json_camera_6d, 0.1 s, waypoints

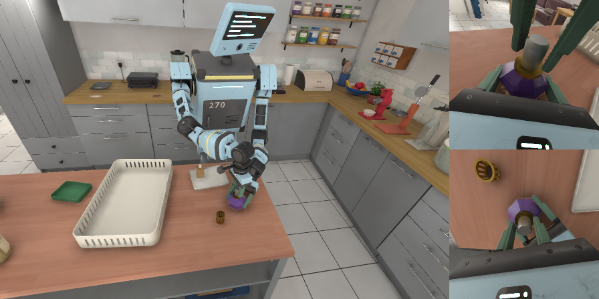R 58 182 897, -5 82 56, -44 -53 73, 37. L 52 237 930, -51 73 -46, -85 -34 40, 80. Base. Camera 744, 6 -82 -57
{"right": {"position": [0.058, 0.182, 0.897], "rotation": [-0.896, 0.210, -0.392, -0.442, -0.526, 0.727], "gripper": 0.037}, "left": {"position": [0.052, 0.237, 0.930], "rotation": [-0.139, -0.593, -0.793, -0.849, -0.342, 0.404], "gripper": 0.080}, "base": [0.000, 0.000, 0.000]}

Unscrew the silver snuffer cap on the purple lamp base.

{"right": {"position": [0.059, 0.182, 0.898], "rotation": [-0.998, -0.044, -0.035, -0.004, -0.563, 0.826], "gripper": 0.037}, "left": {"position": [0.052, 0.237, 0.930], "rotation": [-0.141, -0.593, -0.793, -0.845, -0.345, 0.408], "gripper": 0.070}, "base": [0.000, 0.000, 0.000]}
